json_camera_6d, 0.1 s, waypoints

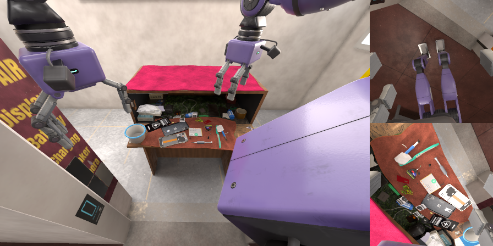R 187 -126 482, 0 74 67, -72 47 -52, 128. L -206 1 309, 0 74 67, 71 -47 52, 128. Camera 1320, 0 -74 -67
{"right": {"position": [0.187, -0.126, 0.482], "rotation": [0.699, 0.479, -0.531, -0.715, 0.469, -0.518], "gripper": 0.128}, "left": {"position": [-0.206, 0.001, 0.309], "rotation": [-0.700, -0.478, 0.531, 0.715, -0.468, 0.520], "gripper": 0.128}}

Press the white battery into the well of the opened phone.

{"right": {"position": [0.187, -0.126, 0.482], "rotation": [0.699, 0.479, -0.531, -0.715, 0.469, -0.518], "gripper": 0.088}, "left": {"position": [-0.206, 0.001, 0.309], "rotation": [-0.700, -0.478, 0.531, 0.715, -0.468, 0.520], "gripper": 0.128}}
